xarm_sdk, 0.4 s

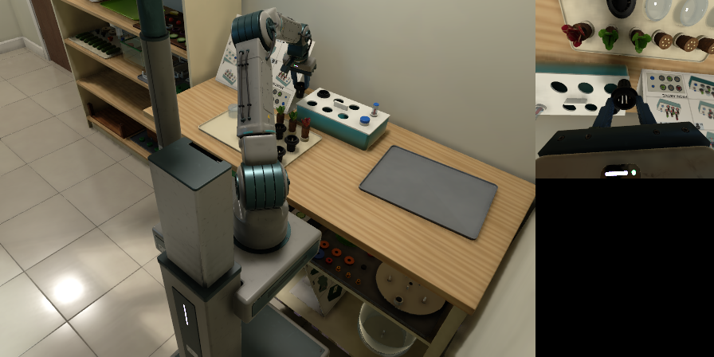R 648 319 174, 33 7 -94, -19 98 0, 38. Base. Camera -504 -473 906, 59 47 -66, 65 -76 4
arm.set_servo_cartesian([648.3, 318.6, 174.1, 179.7, 19.6, -169.0])
arm.set_gripper_position(297)
base.move(0.0, 0.0, 0.0)

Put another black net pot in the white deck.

arm.set_servo_cartesian([731.9, 259.5, 176.7, 179.7, 19.6, -168.4])
arm.set_gripper_position(252)
base.move(-0.1, 0.0, 0.0)
